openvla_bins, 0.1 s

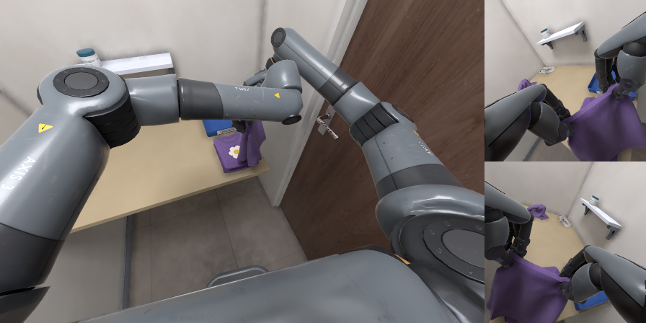R 39 -220 645, -5 75 66, -96 -21 17, 1, tips 17 40 122, 24 58 125, 6 57 126, -13 49 121. L 10 -131 579, 5 47 88, 96 22 -17, 2, tips 18 -32 124, 24 -51 125, 6 -49 124, -13 -47 121. Base. Head -12 52. Camera 631, 0 -62 -79

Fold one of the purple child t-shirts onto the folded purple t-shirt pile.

127 128 128 128 128 128 0 128 128 128 128 128 128 128 128 128 128 128 128 127 128 128 128 128 128 0 128 128 128 128 128 128 128 128 128 128 128 128 128 128 128 128 128
